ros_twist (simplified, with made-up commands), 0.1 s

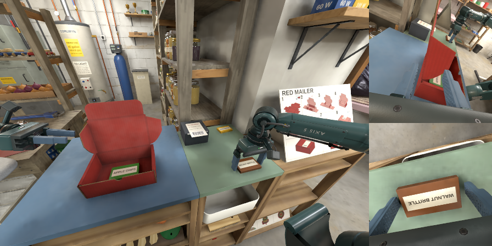R 347 -380 15, 0 0 -100, 8 100 0, 110. L 559 230 154, -8 -96 -26, -98 4 18, 41. Base. Camera 114 -30 406, 81 -29 -51, -34 -94 0

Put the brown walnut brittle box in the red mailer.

right_twist: {linear: {x: 0.000, y: 0.000, z: 0.000}, angular: {x: 0.00, y: 0.00, z: 0.00}}
right_gripper: {position: 0.108}
left_twist: {linear: {x: 0.000, y: 0.000, z: 0.000}, angular: {x: 0.00, y: 0.00, z: 0.00}}
left_gripper: {position: 0.041}
cmd_vel: {linear: {x: 0.000, y: 0.000}, angular: {z: 0.00}}
